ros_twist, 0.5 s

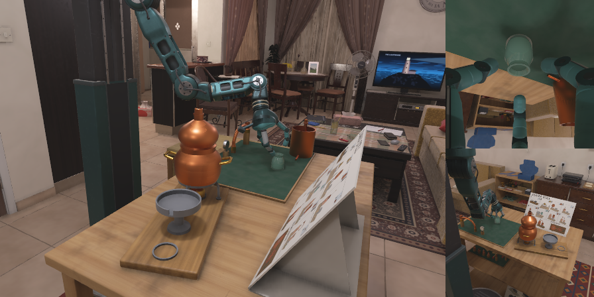R 559 179 96, 37 24 -90, -10 97 22, 62, tips 0 -39 152, 34 20 153, -34 19 152. Base. Camera 859 -862 453, -42 84 -33, 89 46 4

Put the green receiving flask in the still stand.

twist: {linear: {x: 0.016, y: 0.006, z: -0.059}, angular: {x: 0.00, y: 0.00, z: -0.02}}
gripper: {position: 0.062}
thumb: {thumb_x: 0.000, thumb_y: 0.000, thumb_z: 0.000}
index: {index_x: 0.000, index_y: 0.000, index_z: 0.000}
middle: {middle_x: 0.000, middle_y: 0.000, middle_z: 0.000}
cmd_vel: {linear: {x: 0.000, y: 0.000}, angular: {z: 0.000}}
